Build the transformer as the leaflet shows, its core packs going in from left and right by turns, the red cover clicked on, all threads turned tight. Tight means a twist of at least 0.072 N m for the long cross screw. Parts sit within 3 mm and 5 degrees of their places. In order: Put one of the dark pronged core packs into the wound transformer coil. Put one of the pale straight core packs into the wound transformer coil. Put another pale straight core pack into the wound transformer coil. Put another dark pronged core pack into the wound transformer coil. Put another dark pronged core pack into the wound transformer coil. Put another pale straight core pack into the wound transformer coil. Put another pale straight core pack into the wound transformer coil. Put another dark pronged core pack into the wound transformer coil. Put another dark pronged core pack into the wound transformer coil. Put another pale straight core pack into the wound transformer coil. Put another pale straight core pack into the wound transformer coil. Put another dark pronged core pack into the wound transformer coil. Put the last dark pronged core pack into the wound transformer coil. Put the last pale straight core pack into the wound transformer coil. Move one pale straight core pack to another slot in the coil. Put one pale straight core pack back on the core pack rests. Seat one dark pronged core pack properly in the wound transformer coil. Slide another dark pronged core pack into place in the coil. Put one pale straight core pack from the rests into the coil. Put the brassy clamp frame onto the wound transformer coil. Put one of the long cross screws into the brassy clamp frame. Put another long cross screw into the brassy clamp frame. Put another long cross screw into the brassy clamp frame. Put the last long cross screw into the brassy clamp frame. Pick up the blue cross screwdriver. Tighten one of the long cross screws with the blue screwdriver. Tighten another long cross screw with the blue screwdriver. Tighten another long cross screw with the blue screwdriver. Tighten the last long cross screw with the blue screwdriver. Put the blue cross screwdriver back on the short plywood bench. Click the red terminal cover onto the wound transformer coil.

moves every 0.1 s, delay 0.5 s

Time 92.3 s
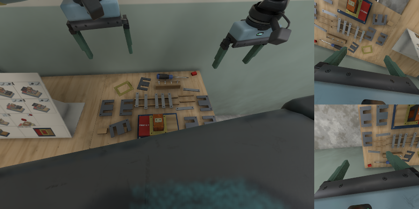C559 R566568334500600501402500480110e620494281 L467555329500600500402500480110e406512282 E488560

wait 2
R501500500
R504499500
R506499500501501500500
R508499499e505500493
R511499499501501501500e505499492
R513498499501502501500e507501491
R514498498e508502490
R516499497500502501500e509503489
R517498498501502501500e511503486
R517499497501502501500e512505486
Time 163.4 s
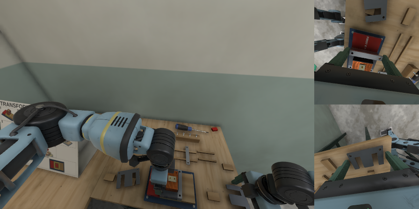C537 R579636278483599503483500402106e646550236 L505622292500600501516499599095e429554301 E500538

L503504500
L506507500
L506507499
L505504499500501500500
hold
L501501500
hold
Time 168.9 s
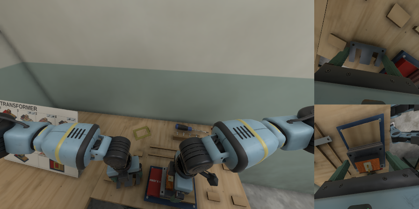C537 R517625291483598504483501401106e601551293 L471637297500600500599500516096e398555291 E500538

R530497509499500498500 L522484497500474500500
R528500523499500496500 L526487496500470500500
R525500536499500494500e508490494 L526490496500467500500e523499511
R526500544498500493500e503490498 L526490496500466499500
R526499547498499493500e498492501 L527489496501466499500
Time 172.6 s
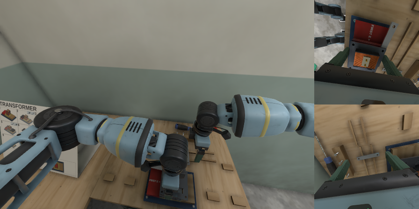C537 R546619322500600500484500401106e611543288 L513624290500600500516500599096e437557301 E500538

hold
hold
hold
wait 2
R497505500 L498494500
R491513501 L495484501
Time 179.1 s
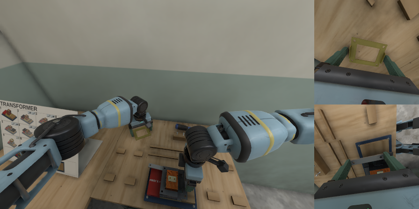C537 R530621294500600501483501401095e604545292 L479639359500600500408500461107e433567299 E500538

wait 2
R497504501
R494508501
R493508500
R495504500
R497502501
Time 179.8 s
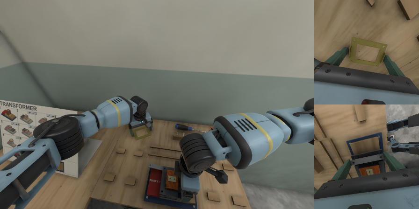C537 R527621289500600501483501402095e600545294 L479638359500600500408500461107e433566299 E500538

R499501501
hold
hold
R500501500500500500511 L500500500500500500479
hold
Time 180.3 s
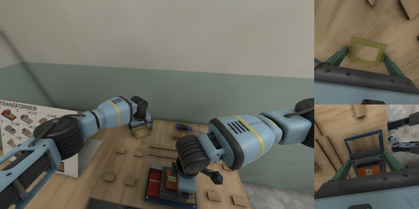C537 R524623289500600500483500402095e597547295 L479638359500600500408500461107e433566299 E500538

hold
hold
R501496502 L500494500e498493501
R503487505 L501483499500501500500
R508485513 L504475492500507500500
R514492523 L510474481500516500500
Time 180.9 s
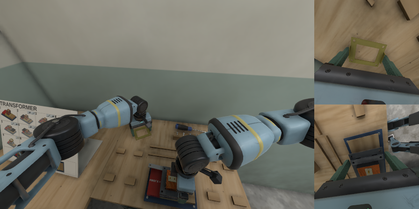C537 R524624289500600500483500401106e597547295 L479638359500600500408500461096e433566299 E500538

R519499532 L515477472500525500500
R523501538e517497491 L520482465499532500500
R524502541e514497492 L522486460499535500500
R525502542e512499493 L523487458499536500500
R525502541e509500494 L522487460499536500500e498490501
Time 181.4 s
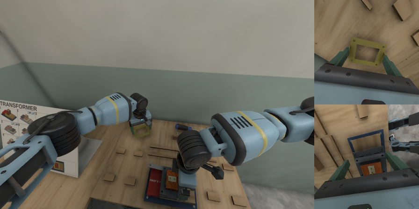C537 R526620292500600500483500401106e599545294 L480632358500600500406500465095e430562300 E500538

R525502542500500500500e506501496 L521488460499535500500
R525502542e503502498 L520487463500533500500
R525502542e500503500 L520488464500532500500
R523502539e498503501 L520489464499532500500
R521501536e495503503 L522487462499533500500
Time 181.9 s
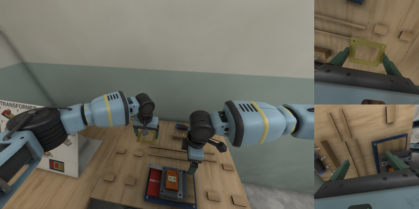C537 R538620312500600500483500401106e608544290 L490622338500600500403500523095e423558300 E500538

R517501529e495503503 L522487460500535500500
R512501519e496502503 L522487459500536500500
R506501511 L522487459499535500500
R502500504 L521488461499534500500
L518497468500528500500
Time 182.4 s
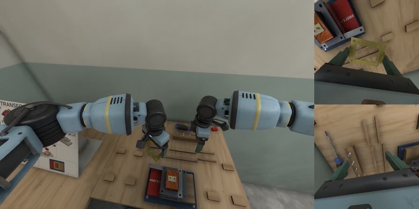C537 R551621335500600500483500401106e609545289 L501616318500600500436500577095e426553301 E500538

R500500500 L512511478500519500500
L506518488500511500500
L502519496
L501514500
hold
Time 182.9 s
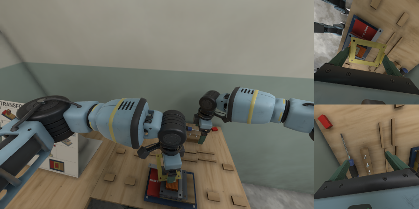C537 R557621345500600500483500401106e607546290 L513609296500600500497500600095e435550302 E500538

L500500500
hold
hold
hold
R501506502500500500460 L499503501
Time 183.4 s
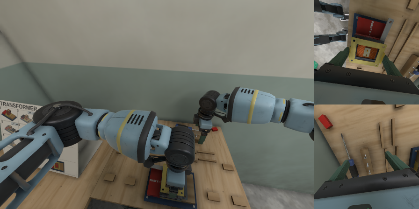C537 R557621345500600500483500401106e607546290 L516616289500600500517500599095e440554302 E500538

R501512505500500500460 L498506501
R500513504500500500460 L499506500
R500510502500500500460 L500505500
R501506500500500500460
R501502499500500500468
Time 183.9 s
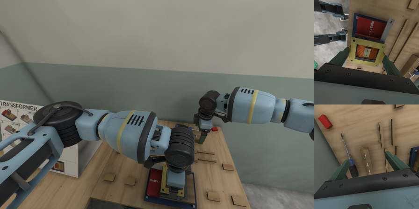C537 R557622345500600500483500401106e607546290 L516617289500600500516500599095e440554302 E500538

R500500500 L500500500
hold
hold
hold
L500503500
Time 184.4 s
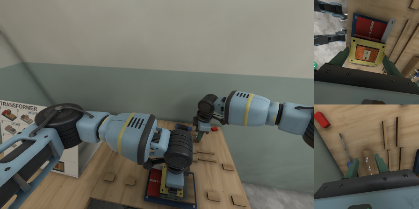C537 R557627346500600500483500401040e605549291 L516619289500600500516500599095e439556301 E500538

L500507500
L500508500
L500505500
hold
hold
hold
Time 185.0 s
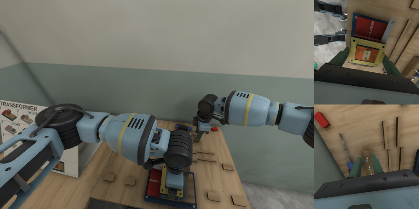C537 R557627346500600500483500401030e605549291 L516620289500600500516500599095e439556301 E500538

R500500500500500500540 L500497500
R500500500500500500540 L500493500
R500500500500500500540 L500489500e500490501
R500500500500500500540 L500486500
R500500500500500500540 L500480500
R500501500500500500528 L499476503
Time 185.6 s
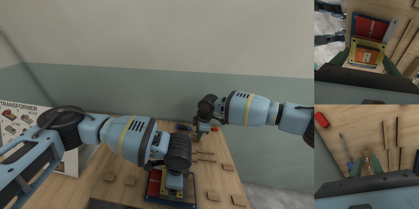C537 R557627346500600500483500401030e605549291 L516622289500600500516500599095e439558301 E500538

R500500500 L496482512
R500498499 L492491523
R498490498 L488498534
R496482494 L485502542
R491483483 L483504547
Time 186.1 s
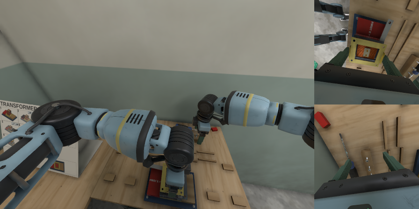C537 R557627346500600500483500401100e605549291 L516614290500600500516500599095e439553302 E500538

R485488473 L484504547e490498500
R479492464e505491497 L485505545
R476494459e503491498 L486507540
R474494457e501493499 L490513528
R475496456e498496501 L494520516
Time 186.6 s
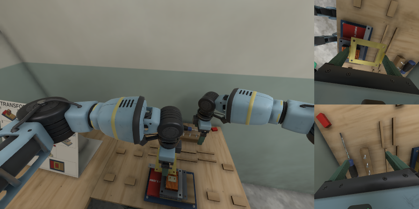C537 R556622344500600500483500401106e607547290 L510611306500600500516500599095e433551302 E500538

R475495456 L498522508
R475496456 L500524502
R474495457 L500525500
R475495457 L499525500
R477496460e483496509 L500524500
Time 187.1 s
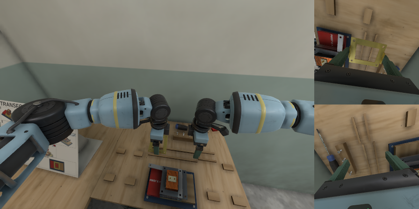C537 R544618323500600500483500401106e609543289 L503616326501600500516500599095e430552301 E500538

R480497465 L500522499
R485497475 L500516499
R490498484 L500510500
R495499492
hold
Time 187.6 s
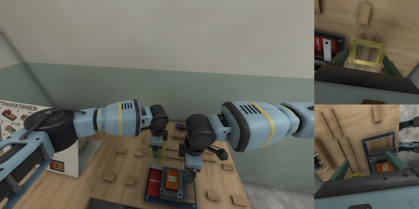C537 R530615299500600500483500401106e605542291 L503630328501600500516500599095e431559301 E500538

hold
L500500500
hold
hold
L500500500500500500511
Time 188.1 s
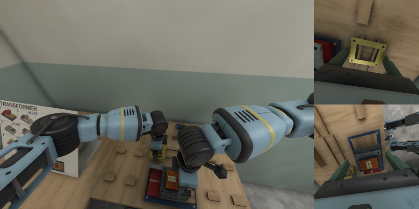C537 R524614289500600500483500401106e598541295 L503636328501600500516500599095e432563300 E500538

hold
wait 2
R500504500 L500495499
R500511500 L500485499
R500515499 L498477500
R500517500 L494474499e492483502
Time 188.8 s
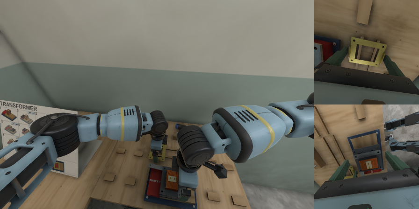C537 R524614289500600500483500401106e598541295 L503636328501600500516500599106e432563300 E500538

R500515500501501500500 L488475496
R500512500 L482477494
R500507500500500500500 L481481493
R500503500 L486485495
L492492497
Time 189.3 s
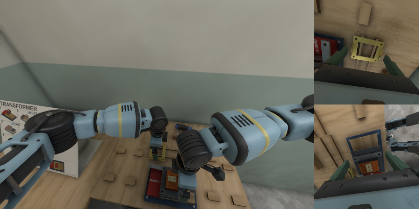C537 R524619289500600500483500401106e598544295 L502629327501600501516499599106e431561300 E500538

R500500500
hold
hold
R500500500500500500479 L500500500500500500460
L500500500500500500460
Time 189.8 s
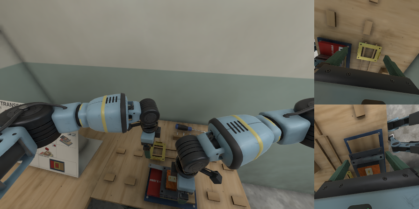C537 R524624289500600500482500402106e597547295 L494618325501600501516499599106e421554300 E500538

L500500500500500500460
L500500500500500500460
L500500500500500500460
L500500500500500500472
hold
hold
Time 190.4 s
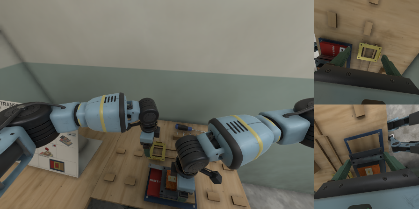C537 R524624289500600500482500402095e597547295 L494618325501600500516499599085e421553300 E500538

R503497500 L502500496
R507491499 L505499487500501500500
R512487498 L508499477500502500500
R518487496 L510499470500503500500
R527490495 L512499467500503501500e506497502
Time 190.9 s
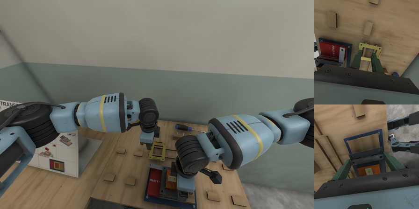C537 R524624289500600500482500402095e597547295 L494618325501600500516500599028e421553300 E500538

R536494494e536493478 L512498467499503501500
R542497493e540493472 L510498472499503500500
R545497492e543495465 L507499480500502500500
R539498493e538498466 L503500489500501500500
R528498495
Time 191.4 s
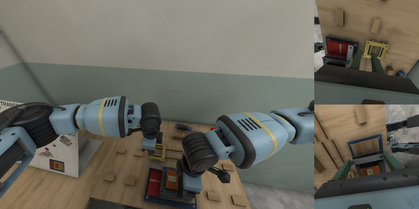C537 R529619289500600500482500402095e603544292 L497618316501600501519499598028e421554300 E500538

R515500497
R506500500
hold
hold
hold
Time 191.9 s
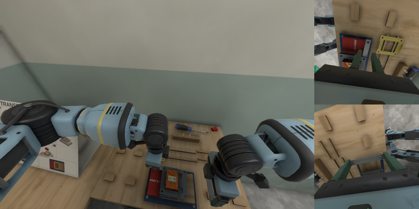C537 R551617285500600500482500402095e624542276 L501617303500600501523499597028e424553301 E500538

L500510500
L500519501
L500520501
L501515500
L500509499
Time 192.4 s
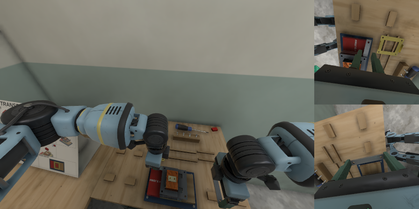C537 R555617284500600500482500402095e628542272 L501617303500600500523500597028e424553301 E500538

L500503500
hold
L500500500
L500500500500500500479
hold
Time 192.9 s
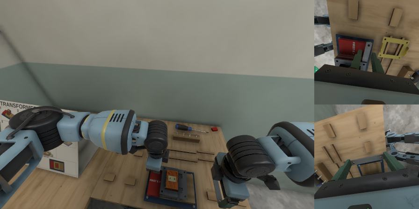C537 R555617284500600500482500402095e628542272 L501625303500600500523500597028e425557300 E500538

hold
hold
L499500500
L493500501
L486500503
L482500504
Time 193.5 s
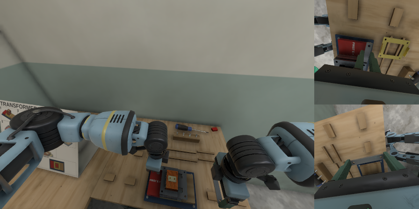C537 R555617284500600500482500402095e628542273 L501625303500600500523500597015e425558300 E500538

L482500504
L484500504
L487499504
L495496504500496500500
L503493505500490500500
L509495508500481500500
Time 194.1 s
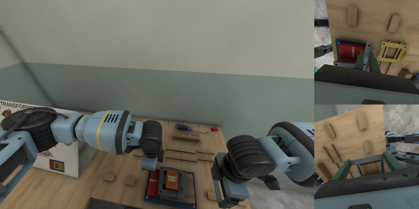C537 R555617284500600500482500402095e628542273 L496625304500600500523500597015e420557299 E500538

L513500511500474500500e513500504
L516502513500469499500
L516504514500466500500
L517505514501465500500
L517506514501466500500
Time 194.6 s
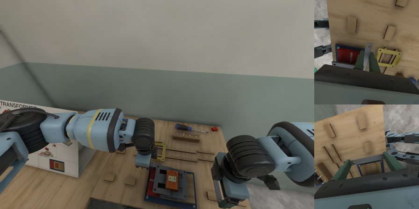C537 R555617284500600500482500402095e628542273 L492624306500600500516500599015e416557298 E500538

L516505514500466499500e518505501
L516505514500465499500
L516505514501465500500
L517505514501466500500
L517505513501468500500
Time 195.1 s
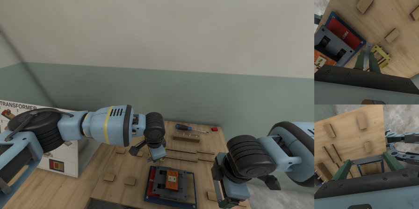C537 R555617284500600500482500402095e628541272 L500625313500600500459500591015e425559300 E500538

L517506511500471500500e521504499
L519508507500479500500
L521510502501489500500
L522512498501495500500
L519512497
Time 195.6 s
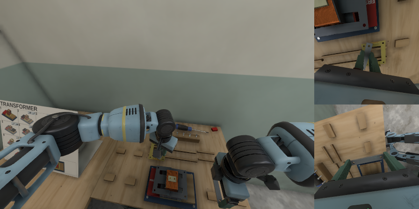C537 R555617284500600500482500402095e628542273 L509628321500600500412500547015e435563300 E500538

L513510499
L506508500
hold
hold
hold
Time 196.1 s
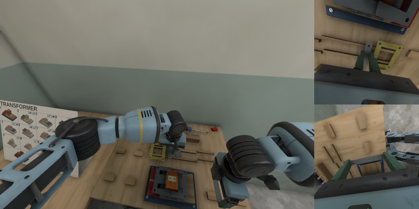C537 R555617284500600500482500402095e628542273 L520633324499600500401499516015e448567299 E500538

L499501500499500500535
hold
hold
hold
hold
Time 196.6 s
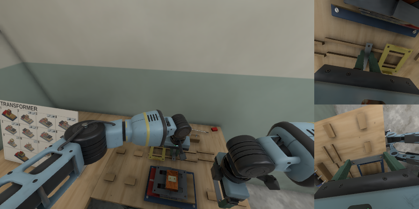C537 R555617284500600500482500402095e628542273 L524637323500600501401500516015e452568298 E500538

hold
L500494499
L500483498
L499476493
L498475485e490486505
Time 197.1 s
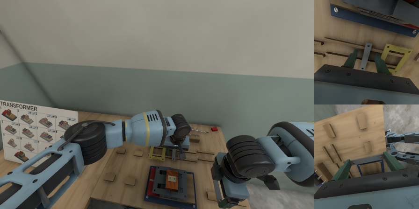C537 R555617284500600500482500402095e628542273 L523637323500600500401500516050e452569298 E500538

L497475480e489486505
L497476477500500500500e489488504
L497477476500501500500
L496478476500503500500
L494481477500510500500
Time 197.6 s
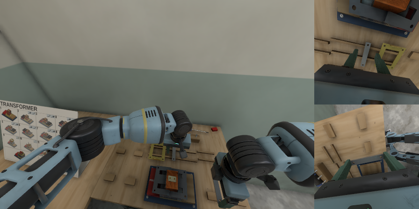C537 R555617284500600500482500402095e628542273 L523629321500600500401500516050e450566299 E500538

L491487480499520500500
L489491484499529500500
L489495487499533500500
L489498488500535501500e490493501
L489498488500536501500
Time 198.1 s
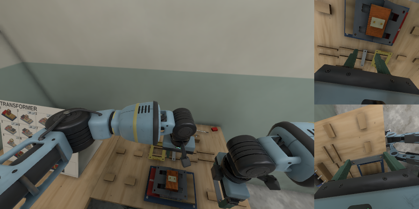C537 R555617284500600500482500402095e628542272 L521616308500600501402500520050e444559301 E500538

L489497489500536500500
L489498489499536500500
L488498489499536501500
L488498489500536501500
L489498489500534500500e490494500
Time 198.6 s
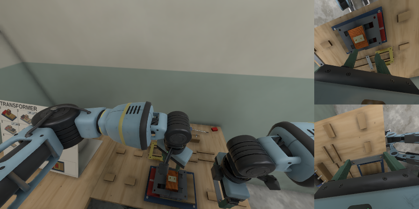C537 R555617284500600500482500402095e628542272 L515613300500600501429500570050e438556301 E500538

L491499490500531500500e492494500
L493503493500523500500
L496510496500513500500
L498511498499506500500
hold
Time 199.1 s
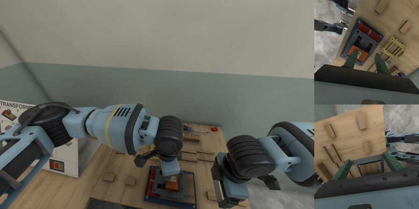C537 R555617284500600500482500402095e628542272 L509611294500600500489500599050e432554301 E500538

L500501500
hold
hold
hold
L500500500500500500540
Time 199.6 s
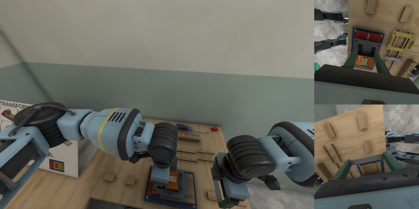C537 R555617284500600500482500402095e628542272 L506614291500600500520500598050e429555301 E500538

L500500500500500500540
L500500500500500500540
L500500500500500500532
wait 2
L500500500500500499500
L499500500500500496500
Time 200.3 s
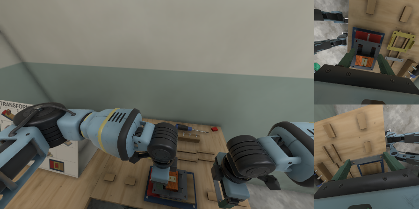C537 R555617284500600500482500402095e628542272 L506615291500600500519500598074e429555301 E500538

L498501501499500493500
L498502501498500491500
L499505500498500493500
L500511499499500496500
L502516500500500498500
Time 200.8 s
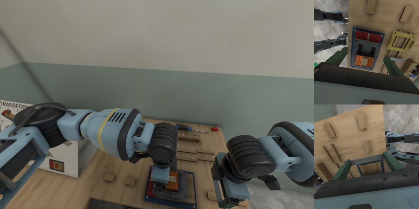C537 R555617284500600500482500402095e628542272 L506615291501600500519500598106e429555301 E500538

L502517500
L502516500
L502513500
L501510499
hold
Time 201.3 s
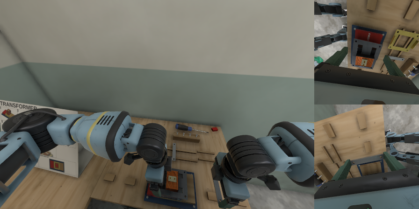C537 R555617284500600500482500402095e628542272 L506617291513599497519500598106e421559299 E500538

hold
hold
L501501501
L501503500
hold
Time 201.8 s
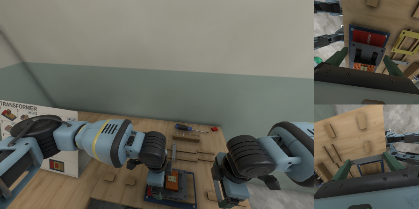C537 R555617284500600500482500402095e628542272 L506625291514599497519500598106e422564298 E500538

L500501500
hold
hold
L500498500
L500496500
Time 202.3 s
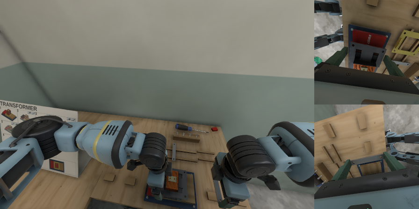C537 R555617284500600500482500402095e628542272 L507626291514599497519500598106e422564298 E500538

hold
hold
hold
L499500500500500500479
hold
L500500500
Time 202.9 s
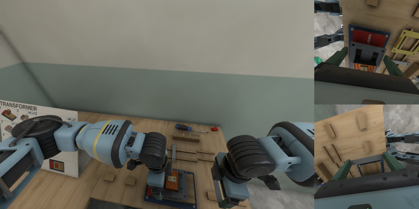C537 R555617284500600500482500402095e628542272 L507625291514599497519500598106e422564298 E500538

hold
L497500501
L491500502
R494499501 L485499502
R484497502 L483499502e483494497
